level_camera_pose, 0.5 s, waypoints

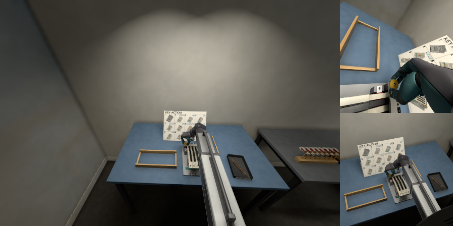R 134 759 666, 6 100 -6, -80 8 60, 19, tips 14 29 122, 23 63 123, 5 63 122, -8 29 66, -17 30 57. Base. Camera 872, 0 56 83, 100 0 0
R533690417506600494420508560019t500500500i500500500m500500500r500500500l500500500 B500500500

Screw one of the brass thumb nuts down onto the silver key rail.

R534690417499600492511508599005t504524491i498486496m500491496r500500498
